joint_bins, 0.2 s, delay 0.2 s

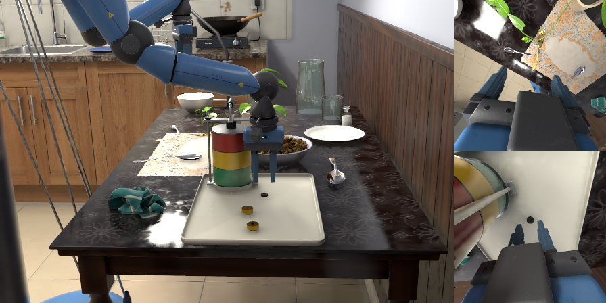R joints 12 22 53 0 -75 -79, 538 -316 56, 0 0 -100, 92 -39 0, 31. L joints 16 18 97 0 -115 -16, 515 343 261, 0 0 -100, 0 -100 0, 94. Torso joints 814. Base. Camera 45 -1526 525, 30 91 -29, 95 -32 -3

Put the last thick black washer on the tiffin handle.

128 133 110 128 141 128 83 128 128 128 128 128 128 255 128 128 128 128
